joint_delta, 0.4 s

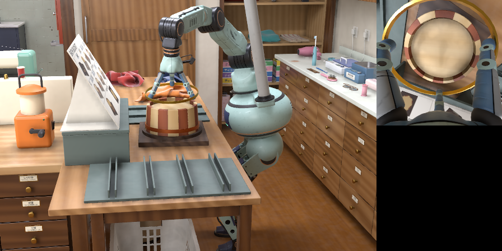R joints -64 47 44 -13 90 -26, 293 550 175, 1 -12 -99, -1 99 -12, 142, tips 0 -92 140, 80 46 143, -79 46 143. Torso joints 180. Base. Camera 241 2423 633, -1 -95 -30, -100 1 0

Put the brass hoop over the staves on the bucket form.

R502496522500483502500t500486491i515509479m485509479 B500500500
